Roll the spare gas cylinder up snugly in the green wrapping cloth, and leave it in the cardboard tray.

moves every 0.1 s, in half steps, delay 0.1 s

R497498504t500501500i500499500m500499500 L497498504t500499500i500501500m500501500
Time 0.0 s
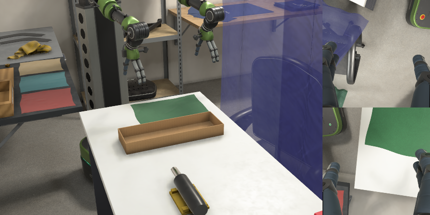C524 R462667699500600500558500418126t500425646i512574647m488574647e425581751 L552667763500600500442500581126t500575645i512426647m488426647e515581815

R495496497498502500500t500509500i500491500m500491500 L493502505500498498500t500491500i500509500m500509500
R490494488498506500500t500512500i500488500m500488500 L489512506499496494500t500488500i500512500m500512500
R479488471496514499500t500511499i500489499m500489499 L478526510498490487500t500489500i500511500m500511500
R466484454494522499500t500510499i500490499m500490499 L466540516498484479500t500489500i500511500m500511500
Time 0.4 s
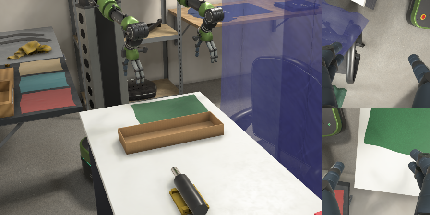C524 R461667698500600499556499417111t500435646i512563647m488563647e425581751 L551669764502600500441501581112t500565646i512436647m488436647e514582816

R450478435490530498500t500511500i500489500m500489500 L450550525496476471500t500489500i500511500m500511500
R436470415487538495500t500512500i500488500m500488500 L436556534495468464500t500489500i500511500m500511500
R424462403485544495500t500512500i500488500m500488500 L426546544492458460500t500489500i500511500m500511500
R415458399485548495500t500504500i500497500m500497500 L420528553490448459500t500489500i500511500m500511500
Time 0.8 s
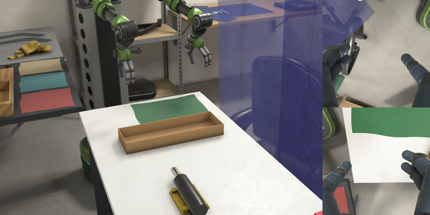C524 R453663685501600493539494408084t500449645i512550647m488550647e421579746 L543678768520598500430514570086t500552646i512449647m488449647e504592825

R410456400487548495500t500512500i500491500m500491500 L417500558487442463500t500489500i500511500m500511500
R405452403487548495500t500503500i500498500m500498500 L416476560484438466500t500489500i500511500m500511500
R405446407487548495500t500511499i500491500m500491500 L413450558483438472500t500489500i500512500m500512500
R402444411487548495500t500498500i500501500m500501500 L411428555482438478500t500488500i500512500m500512500
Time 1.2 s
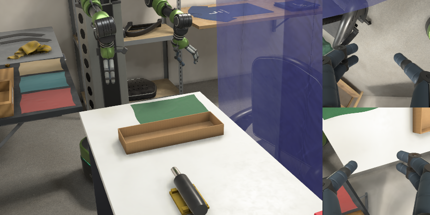C524 R437656667501599485511485402068t500458646i512543647m488543647e412574737 L529677777541591504416536542059t500538646i512462647m488462647e488604844

R401440414487546493500i500501500m500501500 L406410550482440486500t500488500i500512500m500512500
R400438418485546493500 L404396548481446492500t500487500i500513500m500513500
R399436424487544493500 L403390544482452498500t500495499i500504499m500504499
R400436429487542493500 L403388544481460502500t500488496i500510497m500510497
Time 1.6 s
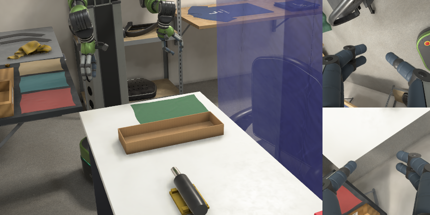C524 R420646651500597477482478404069t500456646i512543647m488543647e402569731 L513662786547588509412546507030t500524646i512477647m488477647e479608861

R409438436487538493500 L412396541485468505500t500496499i500503499m500503499
R423446449489532494500 L425410538486478507500t500490497i500508498m500508498
R440456463491524494500 L443430531491484506500t500502502i500500502m500500502
R458468477493518496500 L460450525493490505500t500498500i500502500m500502500
